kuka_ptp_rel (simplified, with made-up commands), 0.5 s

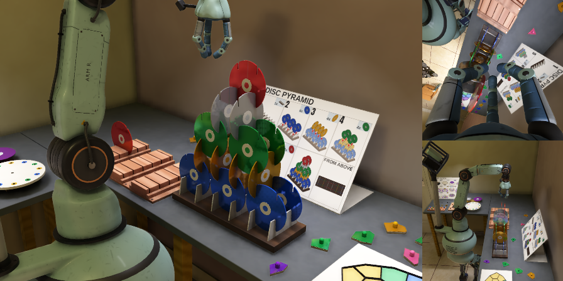R joints 84 6 79 11 97 -5, 87 -402 429, 4 5 -100, 21 -98 -4, 19, tips 0 -17 146, 15 9 147, -15 9 146. Torso joints 257. Base. Camera -989 232 687, 79 -47 -38, -51 -86 1

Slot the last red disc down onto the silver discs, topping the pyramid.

PTP_REL {A1 -15.61, A2 -1.67, A3 8.38, A4 -0.18, A5 -10.02, A6 13.41}
GRIP(18.7)
